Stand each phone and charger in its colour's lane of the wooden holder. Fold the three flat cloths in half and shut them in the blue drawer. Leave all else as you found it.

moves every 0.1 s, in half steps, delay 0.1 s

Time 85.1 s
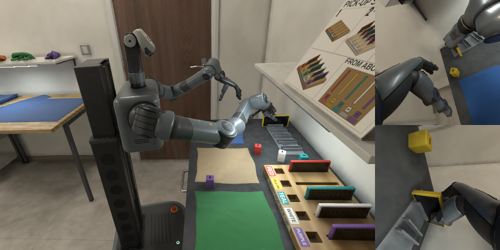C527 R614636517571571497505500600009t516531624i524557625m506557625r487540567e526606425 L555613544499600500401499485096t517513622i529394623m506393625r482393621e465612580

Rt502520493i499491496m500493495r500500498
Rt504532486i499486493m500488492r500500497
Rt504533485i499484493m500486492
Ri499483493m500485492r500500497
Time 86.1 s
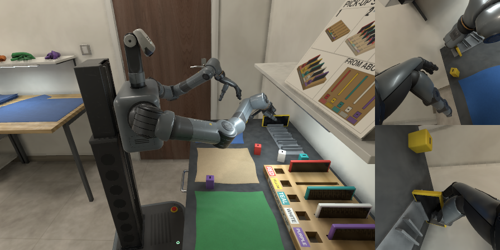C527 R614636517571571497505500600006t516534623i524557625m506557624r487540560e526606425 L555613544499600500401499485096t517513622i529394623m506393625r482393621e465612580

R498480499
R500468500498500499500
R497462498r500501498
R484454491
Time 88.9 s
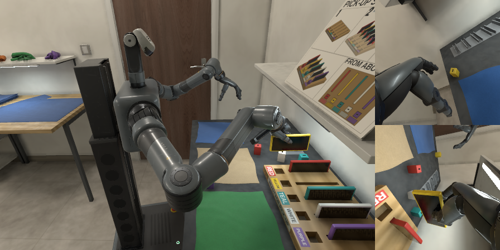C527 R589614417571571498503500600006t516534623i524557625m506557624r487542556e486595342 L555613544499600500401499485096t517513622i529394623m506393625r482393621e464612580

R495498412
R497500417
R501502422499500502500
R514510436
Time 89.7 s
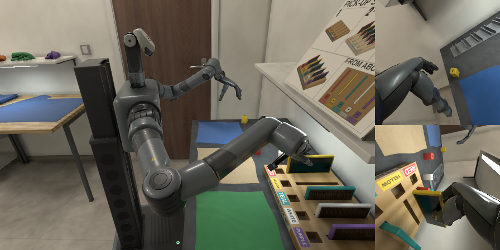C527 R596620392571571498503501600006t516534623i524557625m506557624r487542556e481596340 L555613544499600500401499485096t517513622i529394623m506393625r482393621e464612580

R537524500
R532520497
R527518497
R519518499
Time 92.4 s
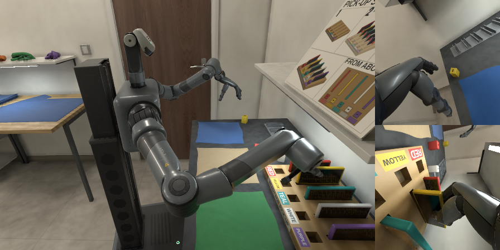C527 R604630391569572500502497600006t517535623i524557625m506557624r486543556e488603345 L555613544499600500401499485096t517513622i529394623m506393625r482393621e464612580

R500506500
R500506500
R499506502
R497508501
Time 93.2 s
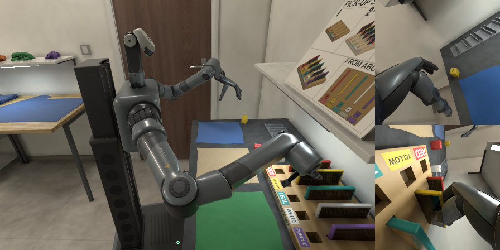C527 R605633391570572500502498600006t517535623i524557625m506557624r486543556e488605345 L555613544499600500401499485096t517513622i529394623m506393625r482393621e464612580

R499508502
R499508502
R497508501
R498508499
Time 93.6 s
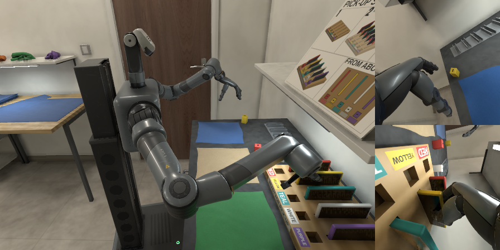C527 R605635392569572500502498600006t517534623i524557625m506557624r486543556e488605345 L555613544499600500401499485096t517513622i529394623m506393625r482393621e464612580

R500506500
R500506500
hold
R500500500
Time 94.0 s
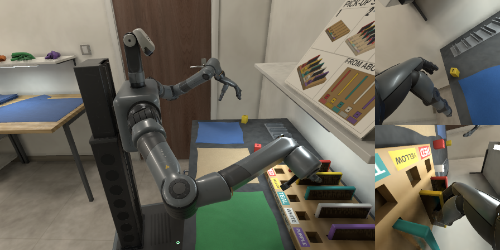C527 R604636392570572500502497600006t516535623i524557625m506557624r486543556e488606345 L554613544499600500401500485096t517513622i529394623m506393625r482393621e464612580

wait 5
Rt503520493i499488495m500491496
Rt501505499i500497499m500498499
Rt500499500i500501500m500501500
Rt500499500i500502500m500502500
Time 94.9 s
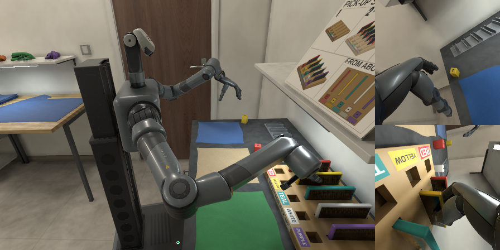C527 R604636392570572500502498600008t516533623i524557625m506557625r486543556e488606345 L555613544499600500401499485096t517513622i529394623m506393625r482393621e464612580

Rt500499500i500502500m500502500
Rt500498500i500502500m500502500
Rt500494500i501507500m500507500r500499502
Rt501488500i501512500m500512500r500498506
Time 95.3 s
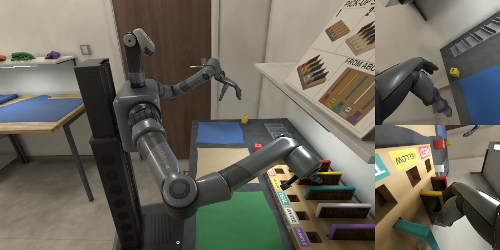C527 R604636392569572500502498600014t516530623i525561625m506561625r486543557e488606345 L555613544499600500401499485096t517513622i529394623m506393625r482393621e465612580

Rt501491500i501511500r500497507
Rr500498506
Rr500500505
hold
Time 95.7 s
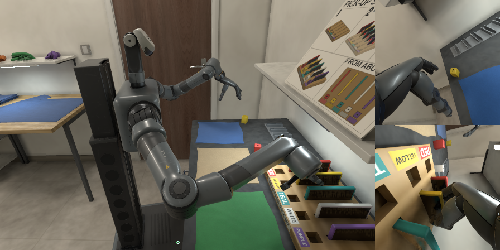C527 R605636392570572500502498600034t517522623i526572625m506572625r487540564e488606345 L555613544499600500401499485096t517513622i529394623m506393625r482393621e465612580

hold
Rr500500501
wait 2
R491492499t500497500i500504500m500504500
R484484500t500494500i501507500m500507500
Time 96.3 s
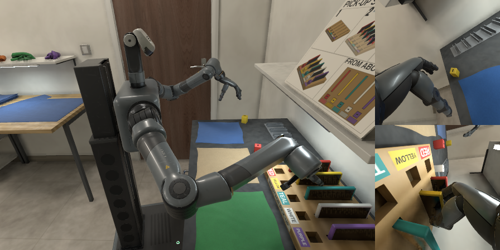C527 R604636392570572500502497600034t517521623i526572625m506572625r487540567e487605345 L555613544499600500401499485096t517513622i529394623m506393625r482393621e464612580

R474474501
R465466501499502497500i500503500
R455456502
R449450508498504499500
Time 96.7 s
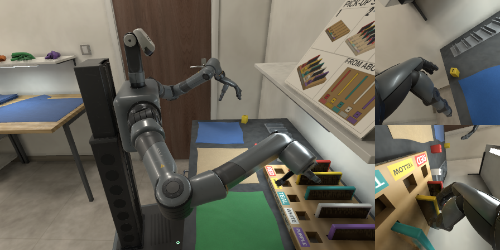C527 R598630392570571499503498600046t517516623i526578625m506579625r487540567e481601341 L555613544499600500401499485096t517513622i529394623m506393625r482393621e464612580

R449456524498504503500
R450466543499506509500
R462482559502508513500
R471494571503508515500
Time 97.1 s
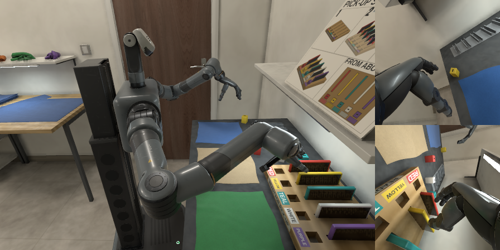C527 R587621398568574496507499600046t517515623i526578625m506579625r487540567e476593338 L554613544499600500401499485096t517513622i529394623m506393625r482393621e465612580

R477500577502508517500
R478504578503510518500
R477504579504510516500
R476502578504510516500
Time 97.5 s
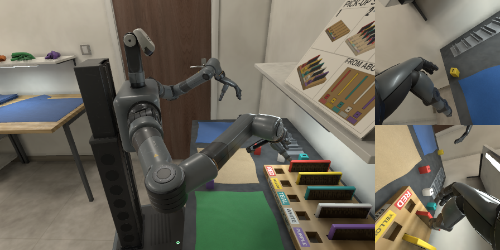C527 R582622414557582493515499599046t517515623i526578625m506579625r487540567e484593341 L555613544499600501401499485096t517513622i529394623m506393625r482393621e465612580

R475502576504510516500
R478502575504508516500
R478502575504508516500
R477502572504508516500
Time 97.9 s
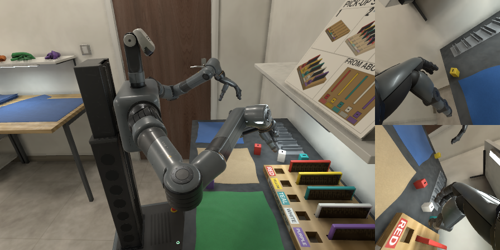C527 R576622430547588491522498598046t517515623i526578625m506579625r487540567e494598347 L555613544499600501401499485096t517513622i529394623m506393625r482393621e465612580

R480504567503508515500
R481506561504508514500
R483512553503506511500
R486518545502504508500
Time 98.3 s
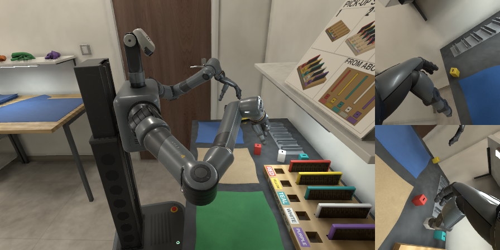C527 R572624444536593490528499596046t517515623i526578625m506579625r487540567e503602354 L555613544499600501401499485096t517513622i529394623m506393625r482393621e465612580

R489524535501502505500
R492528526
R494528515
R496524511
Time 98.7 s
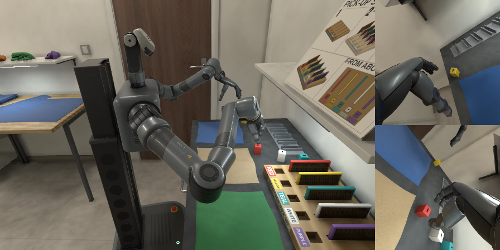C527 R569629451533594490530500596046t517515623i526578625m506579625r487540567e505606357 L555613544499600500401499485096t517513622i529394623m506393625r482393621e464612580

R498518508
R499512506
R498506503
hold
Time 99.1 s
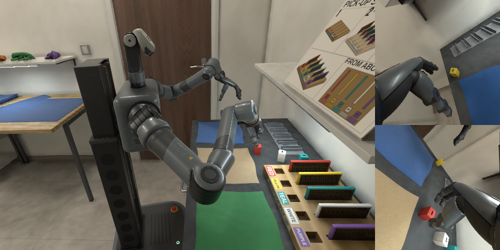C527 R569633453533594490530499596046t517515623i526578625m506579625r487540567e505607358 L555613544499600500401499485096t517513622i529394623m506393625r482393621e464612580

hold
R501508498
R504514498
R506520497499502502500
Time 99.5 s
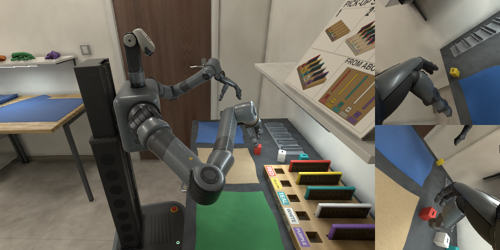C527 R569634453533594490529499596046t517515623i526578625m506579625r487540567e505608358 L555613544499600500401499485096t517513622i529394623m506393625r482393621e464612580

R508522498
R508522498
R506520497
R505514499
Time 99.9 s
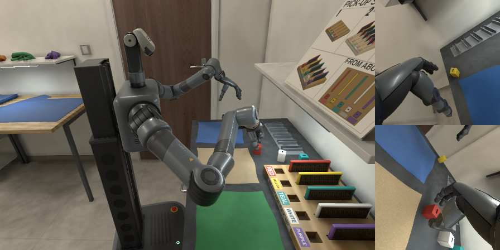C527 R571639452532594490530500595046t517515623i526578625m506579625r487540567e504610359 L555613544499600500401499485096t517513622i529394623m506393625r482393621e464612580

R503510499
hold
R500502500
hold
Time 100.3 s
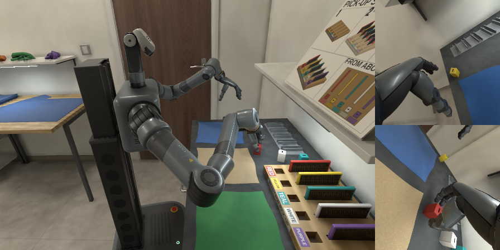C527 R571640452532594490530500595046t517515623i526578625m506579625r487540567e504610359 L555613544499600500401499485096t517513622i529394623m506393625r482393621e464612580

hold
Rt500506500i500495500m500494500
hold
Ri499494500m500494500
Rt500504500i499494500m500494500
Rt500503500i499494500m500494500
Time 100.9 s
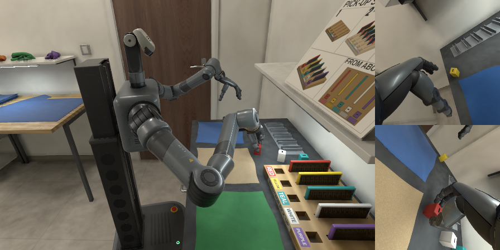C527 R571640452532594490530500595035t517521623i526573625m506573625r487540567e504610359 L555613544499600500401499485096t517513622i529394623m506393625r482393621e464612580

Rt500503500i499494500m500494500
Rt500503500i499494499m500494499
Rt500499500i499494499m500494499
Rt500504499i500498499m500498499
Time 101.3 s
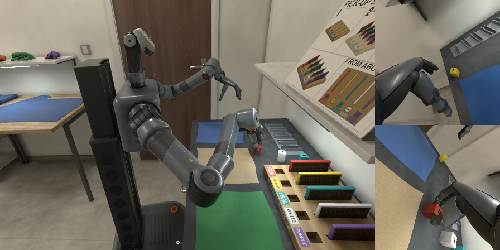C527 R571640452532594490530500595027t517522624i525566625m506566625r487540567e504610359 L555613544499600500401499485096t517513622i529394623m506393625r482393621e464612580

Rt501513497i500496499m500496498r500500498
Rt502522495i500493498m500494497r500500497
Ri499492498m500492497
Ri499490497m500491496r500500497
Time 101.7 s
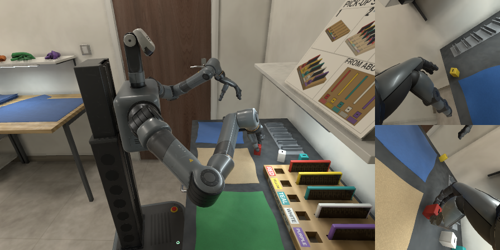C527 R571640452532594490530500595025t517524623i525566625m506566624r487540564e504610359 L555613544499600500401499485096t517513622i529394623m506393625r482393621e464612580

Rt502519495r500500497
Rm500490497
Rm500491497r500500497
hold
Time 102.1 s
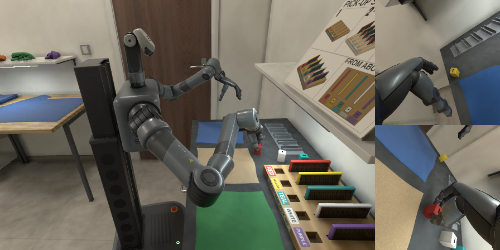C527 R571640452532594490530500595025t517525623i525566624m506566624r487540561e504610359 L555613544499600500401499485096t517513622i529394623m506393625r482393621e464612580

R500494500
R500486500r500501498
R500474500
R498464499
